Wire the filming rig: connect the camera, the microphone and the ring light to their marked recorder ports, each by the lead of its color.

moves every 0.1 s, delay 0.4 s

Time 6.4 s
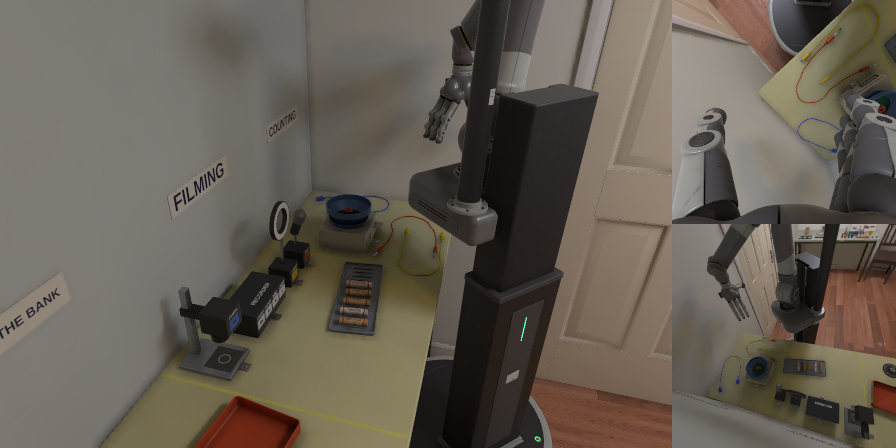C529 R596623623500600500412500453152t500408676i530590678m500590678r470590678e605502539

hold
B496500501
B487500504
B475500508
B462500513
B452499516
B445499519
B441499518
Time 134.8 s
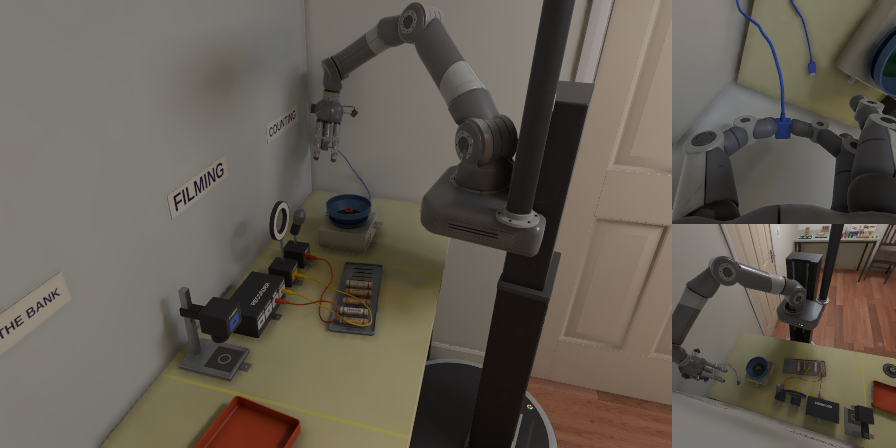C529 R491650660484599494507495400014t500479657i530594676m500517660r470595676e559541598

B470500505
B485500503
hold
hold
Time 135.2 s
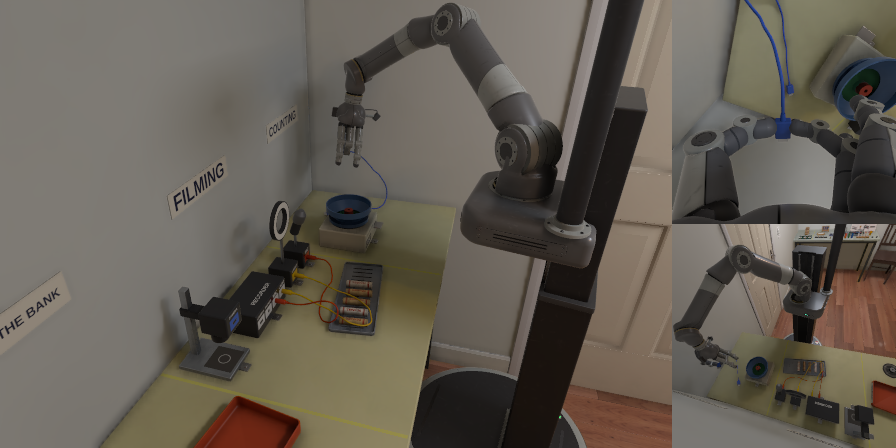C529 R509650647484598494509496401014t500479657i530594676m500517660r470595676e578541586

hold
hold
hold
hold
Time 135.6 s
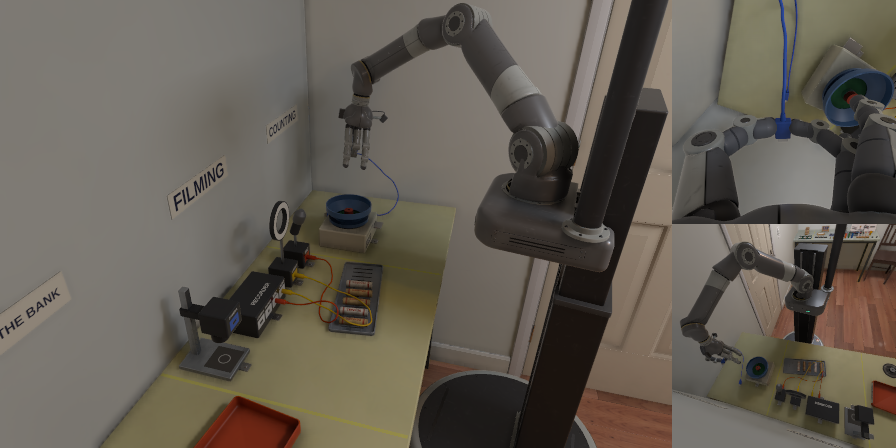C529 R512650643484598494510496401014t500479657i530594676m500517660r470595676e585541581

hold
hold
hold
hold
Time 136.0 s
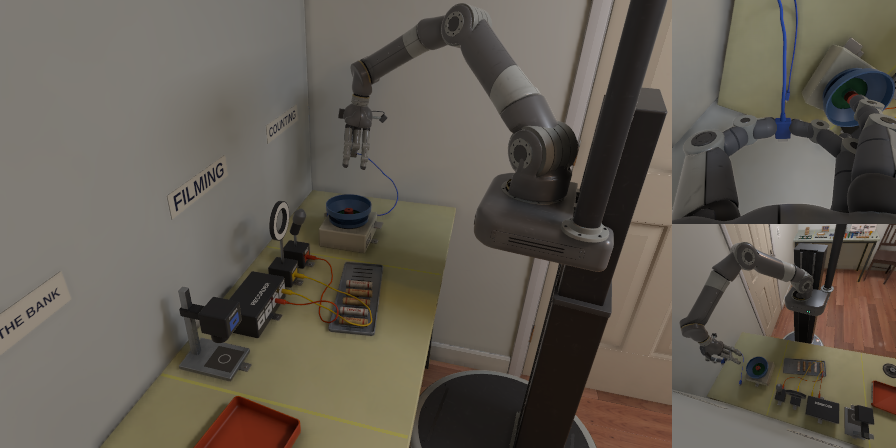C529 R512650643484598494510496401014t500479657i530594676m500517660r470595676e585541581

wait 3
R495485501500502500500
R489468501501505500500
R484453500504506501500
R481444499508506501500
R478437498511507501500
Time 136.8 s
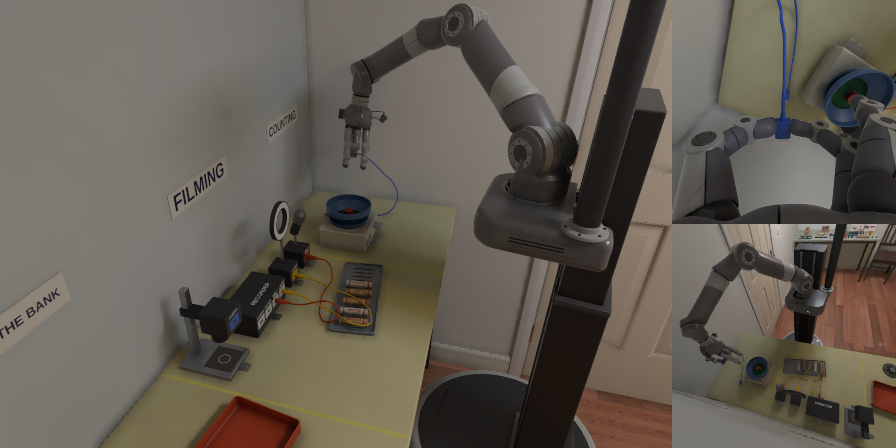C529 R512650643484598494509495401014t500479657i530594676m500517660r470595676e585541581

R477436497513507502500
R475435496515507502500
R474435495515508502500
R474435494515509502500
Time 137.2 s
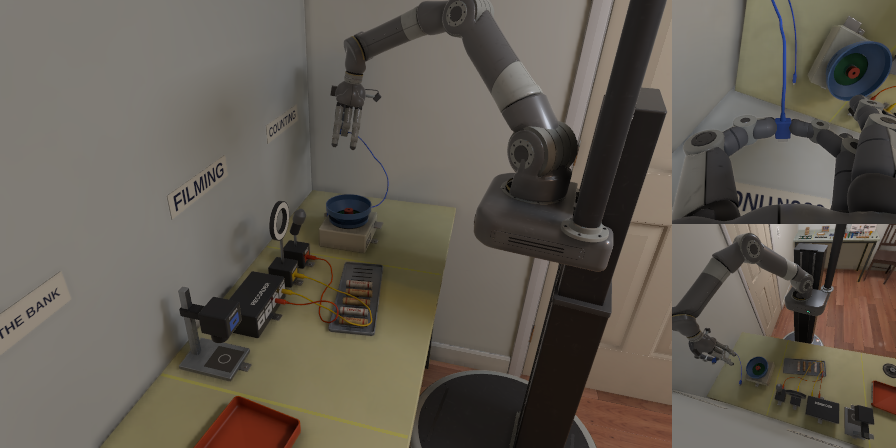C529 R505628644482598504500504400014t500479657i530594676m500517660r470595676e583534574

R476435493514509503500
R478435490512509505500
R481436489509509505500
R484436488505509505500
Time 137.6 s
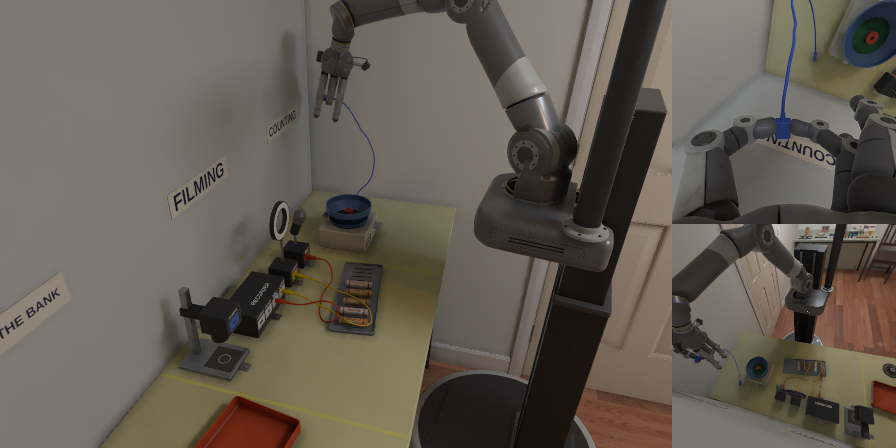C529 R493598642481594528488526404014t500479657i530594676m500517660r470595676e581523560

R487436486501509505500
R492435483499510505500
R497437480499510506500
R500442476499510506500
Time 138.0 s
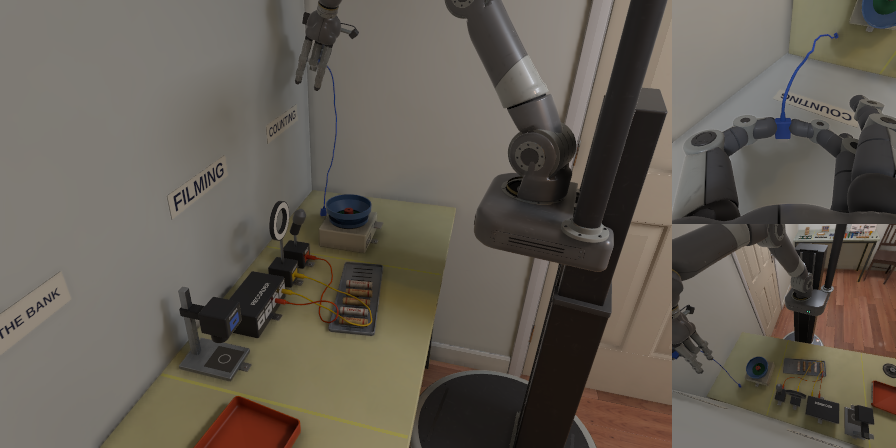C529 R484569638479587545472539412014t500479657i530594676m500517660r470595676e578519549

R503450473498510506500
R505465470498510507500
R507478467498510507500
R509488462498510507500
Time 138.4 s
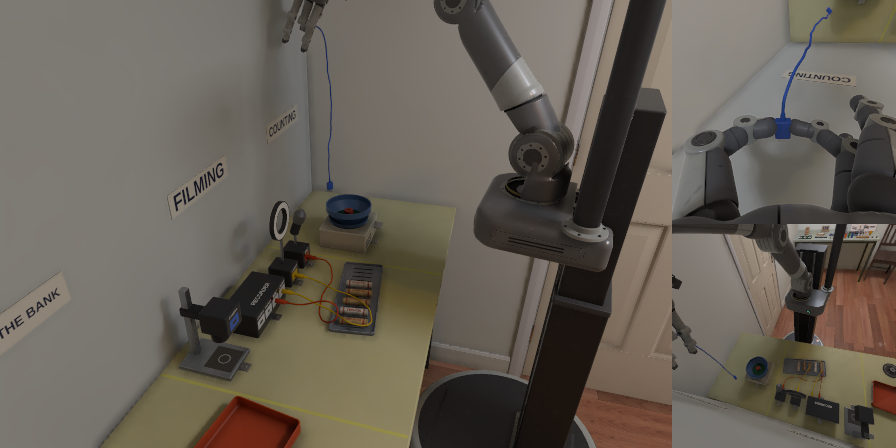C529 R481540630478585548456535417014t500479657i530594676m500517660r470595676e571521546

R507497458497510507500
R505501454497511508500
R504500451496511508500
R503499447496510508500
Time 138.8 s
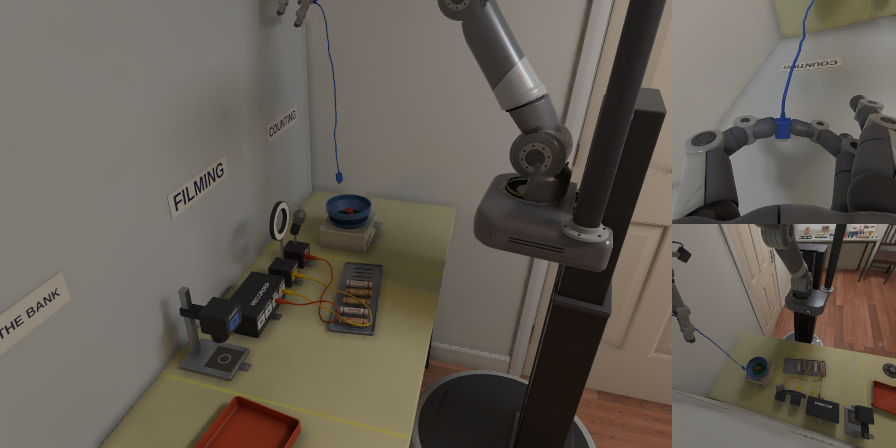C529 R484526616477584549440527425014t500479657i530594676m500517660r470595676e572518540

R502500445496509508500
R501500443495509508500
R501500441494510508500
R500500440494510508500
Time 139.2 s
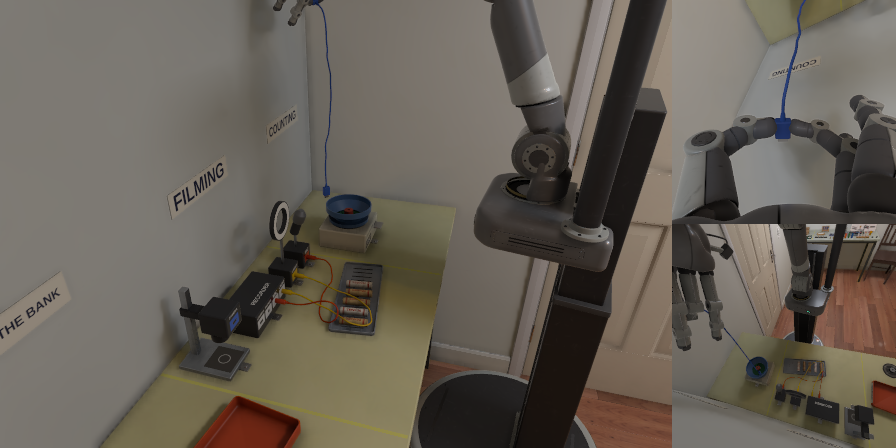C529 R486526595474583549425515435014t500479657i530594676m500517660r470595676e585509527

R500500439494509508500
R500500439494509508500
R501500438494508507500
R501499439493508507500
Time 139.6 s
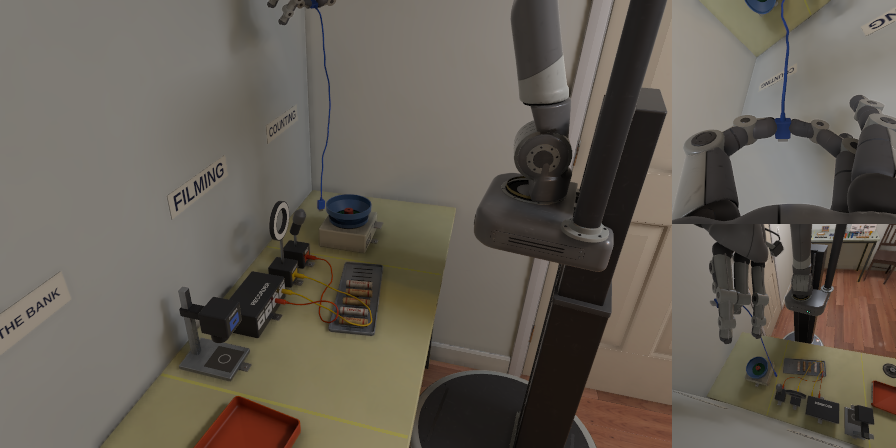C529 R486526572471583548417502445014t500479657i530594676m500517660r470595676e596504518

R501500440493508507500
R503500440493507507500
R505500440493507507500
R506499441492507506500
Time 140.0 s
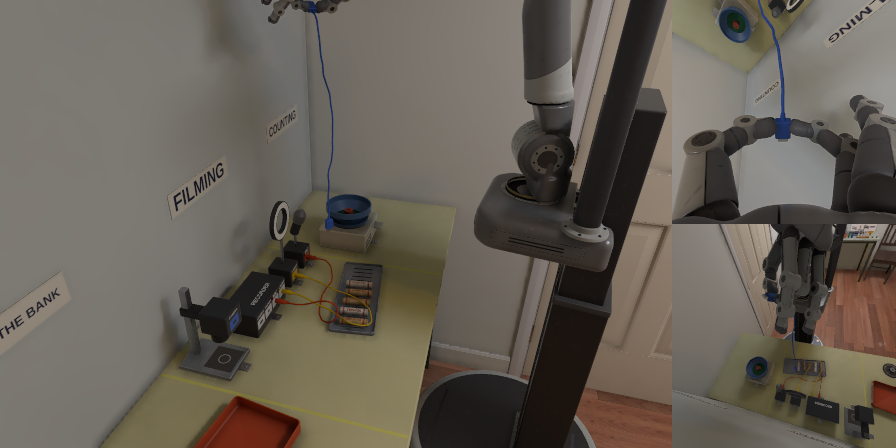C529 R486526541466583545410485459014t500479657i530594676m500517660r470595676e602503512

R507500442492507506500
R508501443493506506500
R511500443493505505500
R512499442492505505500
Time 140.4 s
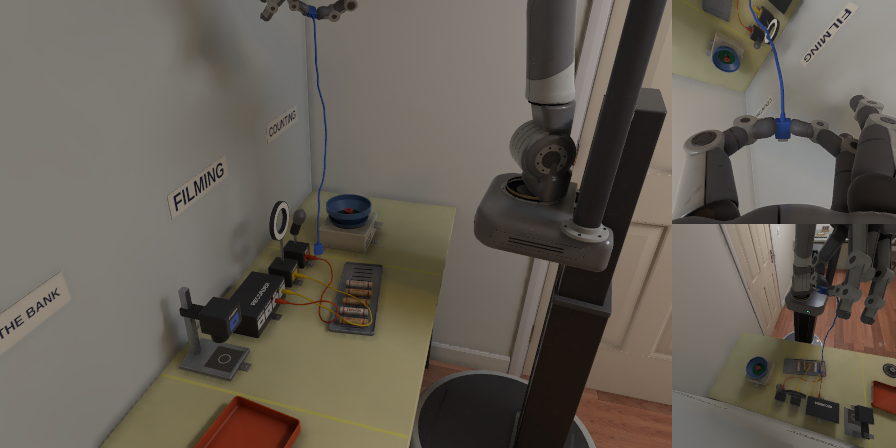C529 R487526517462583541408473471014t500479657i530594676m500517660r470595676e604503509

R512500443492505504500
R513500445493504504500
R513502447493504504500
R514510450493503503500
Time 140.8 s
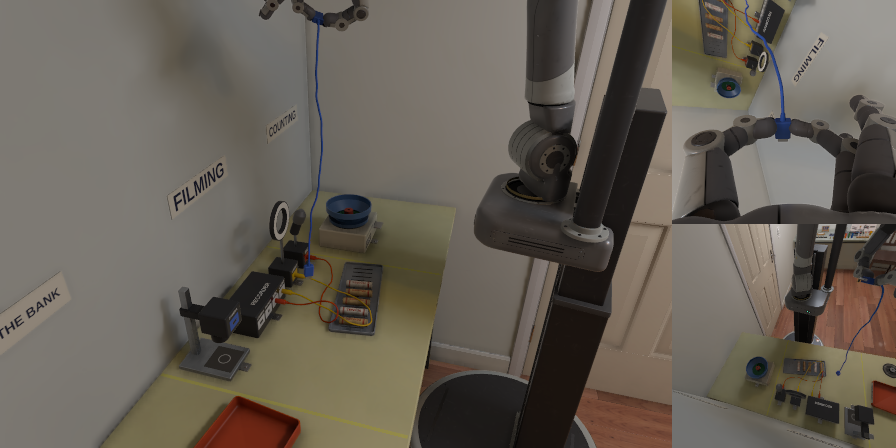C529 R492526488458584535409461485014t500479657i530594676m500517660r470595676e603503506

R514522454493502502500
R513536461494500502500
R513548466494499502500
R514555474494498502500
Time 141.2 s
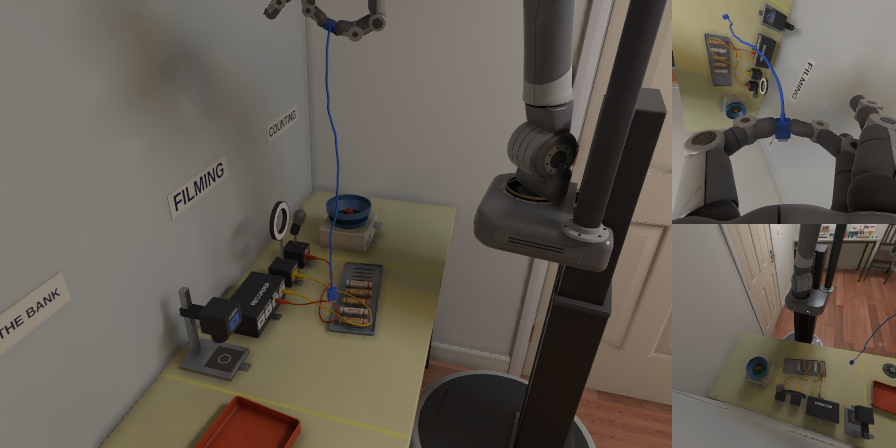C529 R497526463455584529411454496014t500479657i530594676m500517660r470595676e600504502

R513559482494498502500
R514560491495498501500
R516560498496498500500
R517560504497499500500
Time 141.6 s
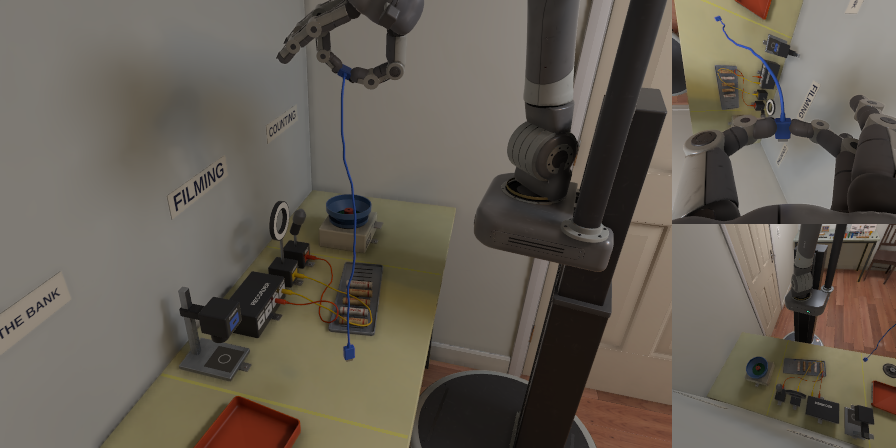C529 R502541447453585523413451501014t500479657i530594676m500517660r470595676e602503501

R517559509498500499500
R517559514499500496500
R516560518498500494500
R515560520498500493500
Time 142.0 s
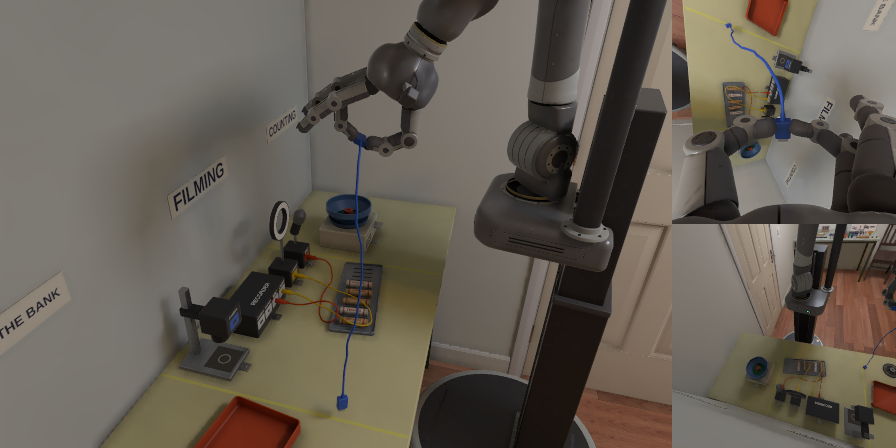C529 R510571442450585516414449502014t500479657i530594676m500517660r470595676e609502503

R515558520498499492500
R513556520498499491500
R511552519498500490500
R509540516498500491500
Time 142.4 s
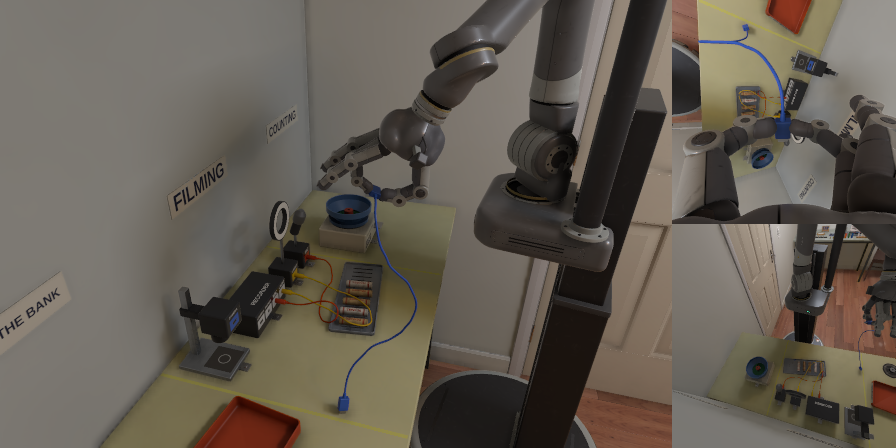C529 R516595447454588515411454503014t500479657i530594676m500517660r470595676e612502504

R507527512499500493500
R505513507499500496500
hold
hold
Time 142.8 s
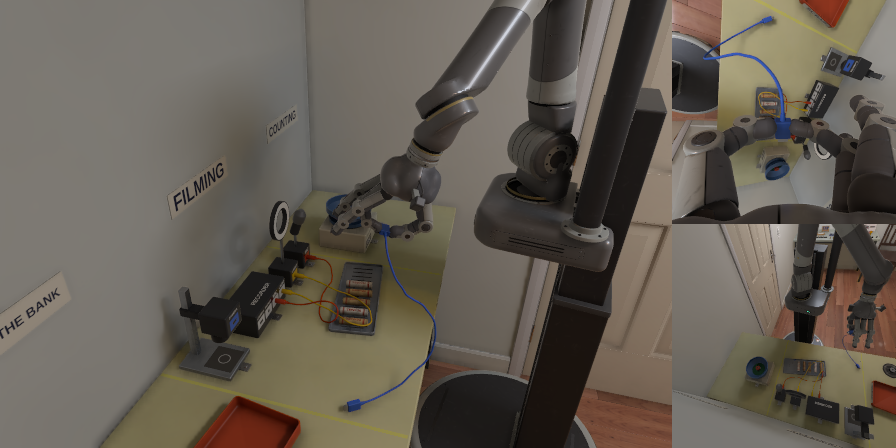C529 R523623457468594512405468503014t500479657i530594676m500517660r470595676e607502503

hold
hold
hold
hold
